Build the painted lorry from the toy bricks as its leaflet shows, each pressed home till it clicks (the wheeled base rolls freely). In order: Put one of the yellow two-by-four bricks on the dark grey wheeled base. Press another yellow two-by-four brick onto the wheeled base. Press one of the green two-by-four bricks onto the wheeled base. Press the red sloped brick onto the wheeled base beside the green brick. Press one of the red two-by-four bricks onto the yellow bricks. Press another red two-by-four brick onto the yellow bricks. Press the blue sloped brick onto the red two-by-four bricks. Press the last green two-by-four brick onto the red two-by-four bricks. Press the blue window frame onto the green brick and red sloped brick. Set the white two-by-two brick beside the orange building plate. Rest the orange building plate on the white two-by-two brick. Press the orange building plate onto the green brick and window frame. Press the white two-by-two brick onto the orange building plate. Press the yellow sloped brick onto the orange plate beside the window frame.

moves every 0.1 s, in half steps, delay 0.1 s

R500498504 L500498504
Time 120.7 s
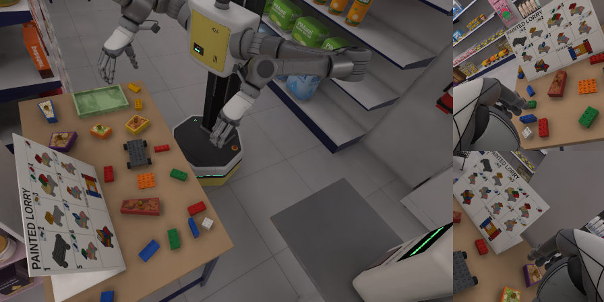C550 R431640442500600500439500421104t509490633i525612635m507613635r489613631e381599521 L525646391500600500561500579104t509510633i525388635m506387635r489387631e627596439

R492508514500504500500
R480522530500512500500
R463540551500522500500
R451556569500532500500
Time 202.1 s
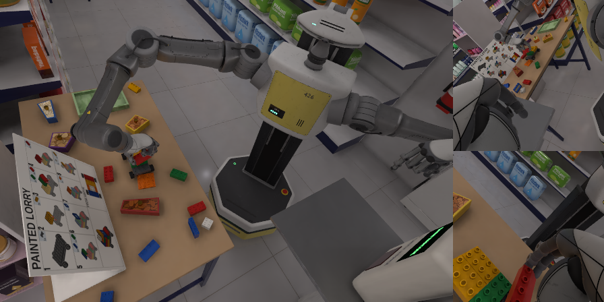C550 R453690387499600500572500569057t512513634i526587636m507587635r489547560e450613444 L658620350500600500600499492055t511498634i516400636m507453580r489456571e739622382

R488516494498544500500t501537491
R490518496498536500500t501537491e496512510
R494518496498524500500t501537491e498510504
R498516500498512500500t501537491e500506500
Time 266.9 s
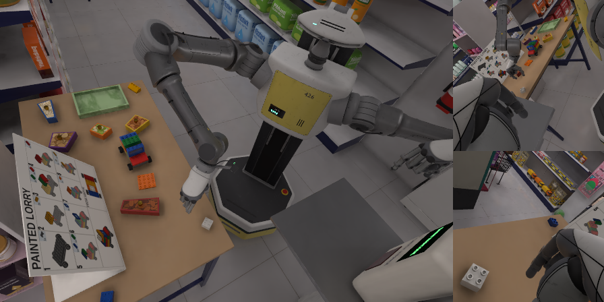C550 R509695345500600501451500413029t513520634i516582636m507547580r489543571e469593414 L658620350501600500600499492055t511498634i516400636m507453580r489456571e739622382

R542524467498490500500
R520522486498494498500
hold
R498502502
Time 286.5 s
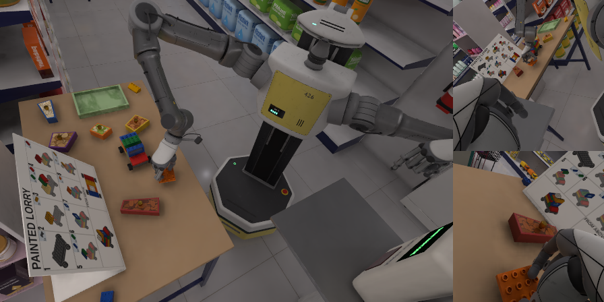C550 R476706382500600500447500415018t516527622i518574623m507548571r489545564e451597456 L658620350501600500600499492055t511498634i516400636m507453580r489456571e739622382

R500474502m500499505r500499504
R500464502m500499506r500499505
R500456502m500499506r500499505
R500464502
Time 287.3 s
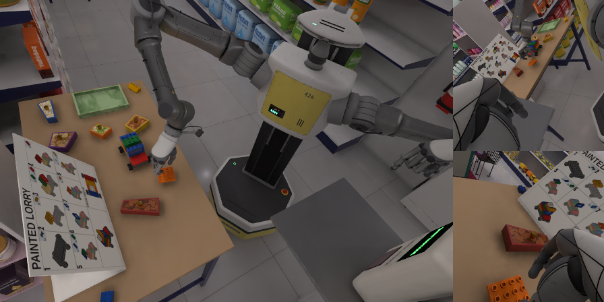C550 R476696382500600500447500415018t516526622i517575623m507547579r489544571e453591461 L658620350501600500600499492055t511498634i516400636m507453580r489456571e739622382

hold
Ri500501501
Rt499497504i499506506
Rt497487510i498518511
Rt495473511i499529510
Rt494470506i500525505
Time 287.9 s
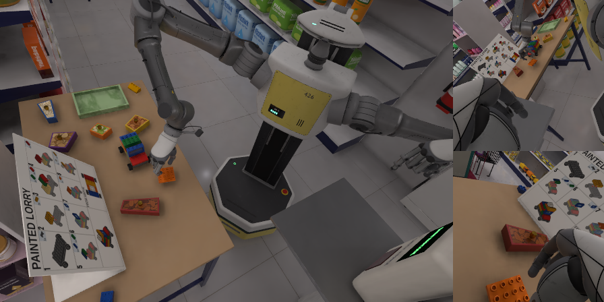C550 R476696382500600500447500415027t515522627i516583630m507547580r489544571e453591461 L658620350501600500600499492055t511498634i516400636m507453580r489456571e739622382

Ri501518499
Ri501508499
Rt499496499
Rt499497500
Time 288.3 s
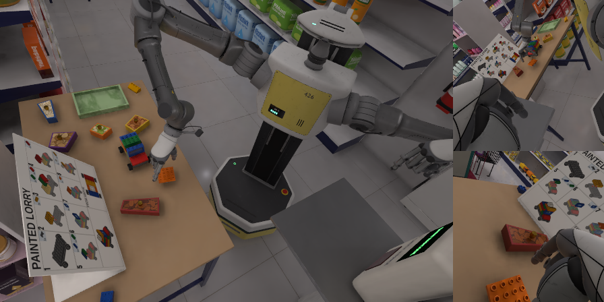C550 R476696382500600500447500415070t509493633i516612634m507547580r489544571e453591461 L658620350501600500600499492055t511498634i516400636m507453580r489456571e739622382

hold
hold
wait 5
R500496502500512500500t501506501i500493501
R502492502500524500500t502509501i500490501e502494478
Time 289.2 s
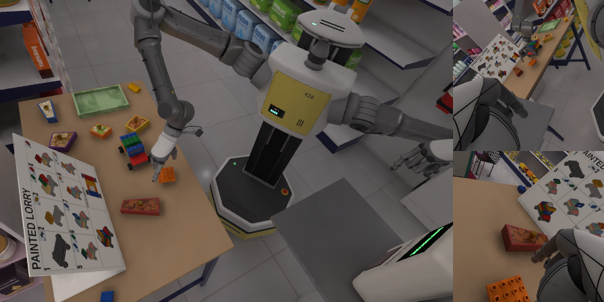C550 R476696382500600500446500416073t509490633i517612634m507547580r489544571e453591461 L658620350501600500600499492055t511498634i516400636m507453580r489456571e739622382

R502492502500538500500t502511501e503496464
R502492500500548500500t501505500i500494500e505500452
R500496500500552500500t501504500i500495500e507504444
R500498500500554500500t500503500i500495500
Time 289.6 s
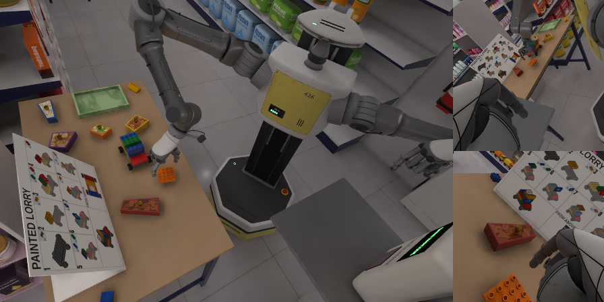C550 R476695382500600499423500436056t510501634i517601635m507547580r489544571e453591455 L658620350501600500600499492055t511498634i516400636m507453580r489456571e739622382

R500496498502550500500t500513501i500487501m500500498r500500498
R500492498502542502500t500502500i499499500m500500501r500500501
R500504500500530502500i500503500m500500501r500500501
R502518500500516500500r500500501
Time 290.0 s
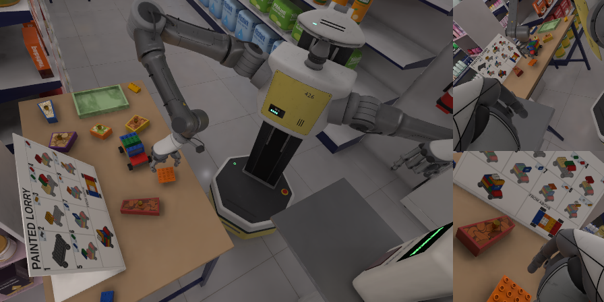C550 R476694381500600499406500466046t512508634i516594636m507547580r489543571e455592444 L658620350501600500600499492055t511498634i516400636m507453580r489456571e739622382

R500516502500506500500i500502500
hold
hold
R500498502
R500502502
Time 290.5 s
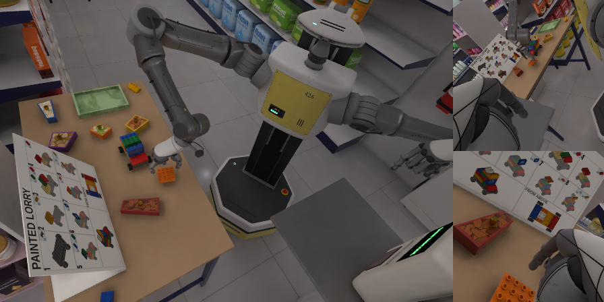C550 R476697381500600499404500470051t511505634i516598636m507547580r489544571e455594441 L658620350501600500600499492055t511498634i516400636m507453580r489456571e739622382

R498516502
R498530502502500500500
R500538502
R500536500
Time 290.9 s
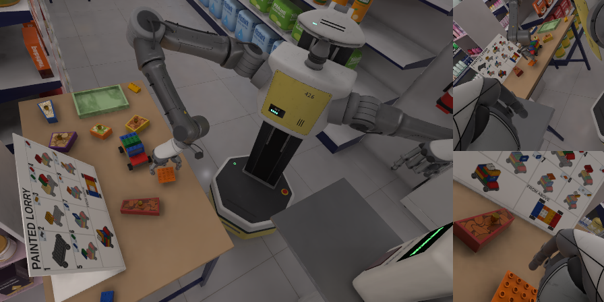C550 R476701381500600500404500470051t511505634i516598636m507547580r489544571e455597439 L658620350500600500600499492055t511498634i516400636m507453580r489456571e739622382

R500526502
R500514502
hold
hold
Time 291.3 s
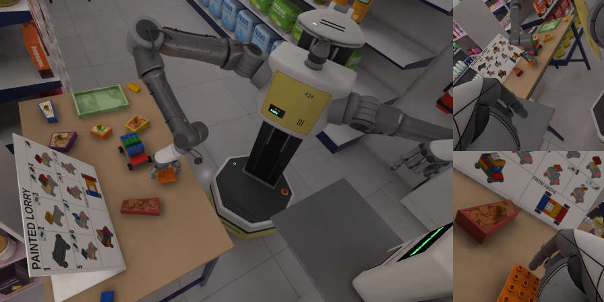C550 R476707381500600500404500470051t511505634i516598636m507547580r489544571e455601436 L658620350501600500600499492055t511498634i516400636m507453580r489456571e739622382

hold
Rt500503500i500497500
Rt501504500i500496500
Rt501504500i500496500
Rt501504500i500496500
Rt501504500i500496500
Rt501504500i500496500
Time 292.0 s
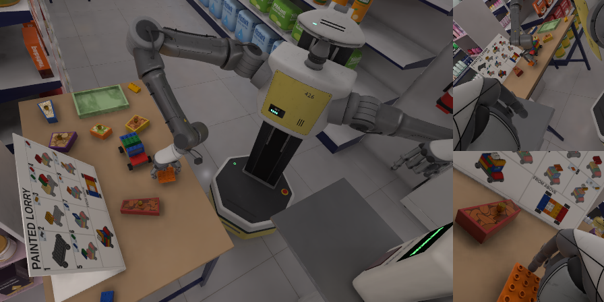C550 R476707381500600500404500470045t512509634i516593636m507547580r489544571e455601436 L658620350501600500600499492055t511498634i516400636m507453580r489456571e739622382

Rt501504500i500495500
hold
Rt500502500
Rt500509500i501491500m500500497r500500498
Rt501516499i502485499r500500497
Rt501517498i502484498m500500496r500500497
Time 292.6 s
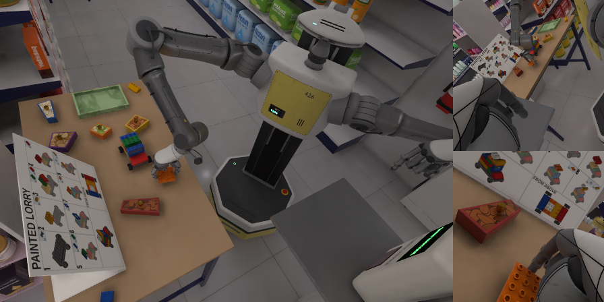C550 R476707381500600500404500470039t512512634i516588636m507547579r489544570e455601436 L658620350501600500600499492055t511498634i516400636m507453580r489456571e739622382

Rt501518498i501483498m500500497r500500497
Rt501517498m500500497r500500497
Rt501517498m500500497r500500497
Rt501517498m500500497r500500497
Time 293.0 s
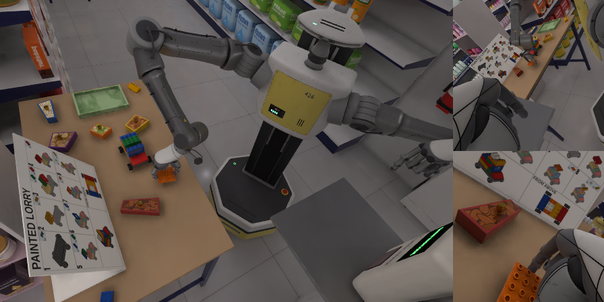C550 R476707381500600500404500470038t512513634i517587636m507547575r489544566e455601436 L658620350501600500600499492055t511498634i516400636m507453580r489456571e739622382

Rt501517498m500500497r500501497
R498488504t501517498m500500497r500501497
R496472504t501517498m500500497r500501497e502476512
R484446512500498500500t501517498m500501497r500501498
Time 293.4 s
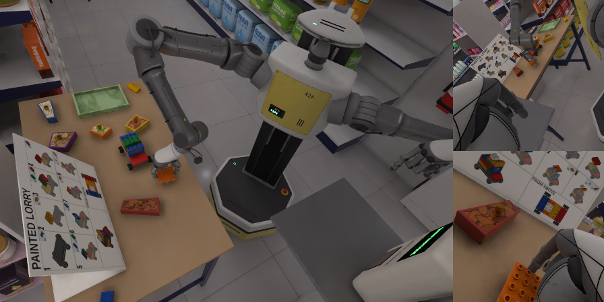C550 R476705381500600500404500470038t512513634i517587636m507547571r489545562e455600437 L658620350501600500600499492055t511498634i516400636m507453580r489456571e739622382

R464420525500494500500t501517498
R445412539500492500500t501517498m500501499r500502499
R429420551500488500500t501517498m500501499
R415438557502484500500t501517498
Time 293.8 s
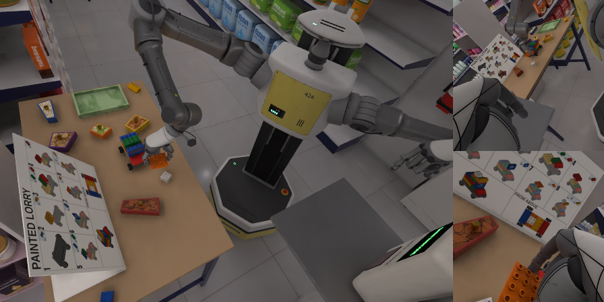C550 R467688387500600500406500466038t512513634i517587636m507548568r489546560e454590454 L658620350500600500600500492055t511498634i516400636m507453580r489456571e739622382

R405460561502482500500t501517498
R405480559500482500500t501517498
R415498555500482500500t501517498
R439512543500486502500t501517498
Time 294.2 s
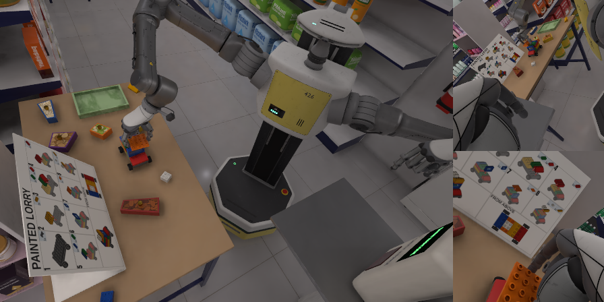C550 R447681400500600501412501453039t512513634i517587636m507549568r489547560e455591486 L658620350500600500600500492055t511498634i516400636m507453580r489456571e739622382

R468522524t501517498
R490520508t501517498e500496494
R500508502500500500500t501517498e500494492
R502498500t501517498
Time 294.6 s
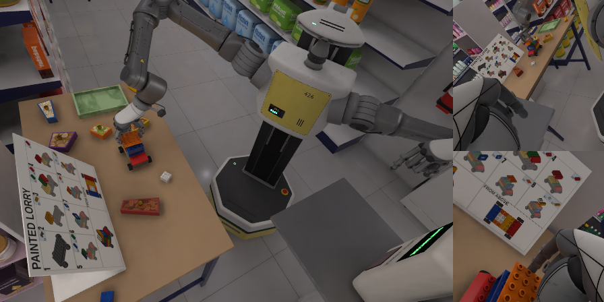C550 R440685404499600501414500449039t512513634i517587636m507549568r489547560e456593494 L657620350501600500600499492055t511498634i516400636m507453580r489456571e739622382

Rt501517498
Rt501517498
R502500502500496500500t501517498
R506502502500490500500t501517498
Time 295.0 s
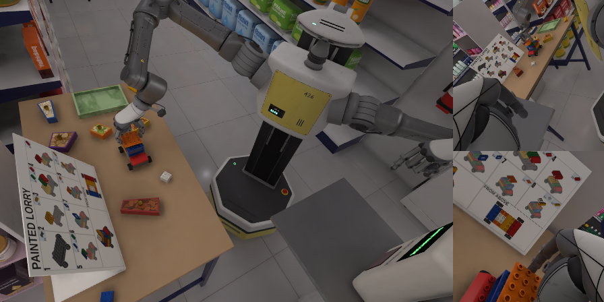C550 R440685404499600501414500448039t512513634i517587636m507549568r489547560e456593494 L658620350501600500600499492055t511498634i516400636m507453580r489456571e739622382

R508506504500490500500t501517498
R504512504t501517498
R502514502t501517498
R500512500t501517498
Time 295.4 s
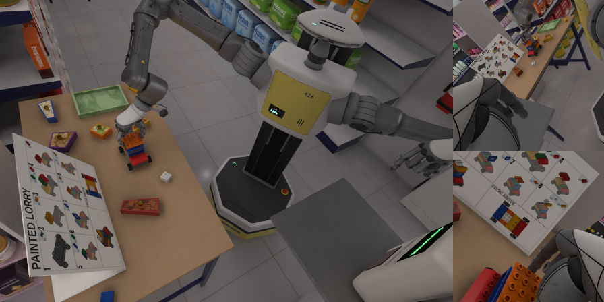C550 R441687405499600501417500444039t512513634i517587636m507549568r489547560e456593494 L658620350501600500600499492055t511498634i516400636m507453580r489456571e739622382

R500508500t501517498
R500506502t501517498
R502504502t501517498
R502504502t501517498
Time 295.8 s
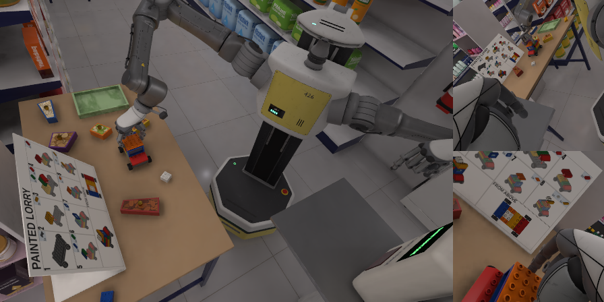C550 R441689404499600501417500444039t512513634i517588636m507549568r489547560e456594493 L658620350501600500600499492055t511498634i516400636m507453580r489456571e739622382

Rt501517498i501483498
Rt501517498
Rt501517498
Rt501517498
Rt501517498
Rt501509499i501491499
R500500502t500501500i500499500
R500498502t500499500i500501500
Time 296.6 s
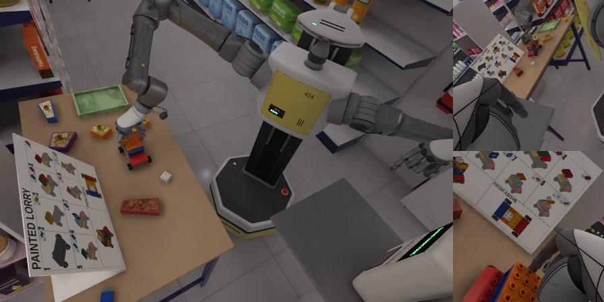C550 R441690404499600501417500444039t512513634i516588636m507549568r489547560e455594493 L658620350501600500600499492055t511498634i516400636m507453580r489456571e739622382

R500496502
R500490502t500499500i500501500
R502480502i500501500
R502472502t499496500i500505500m500500501r500500501
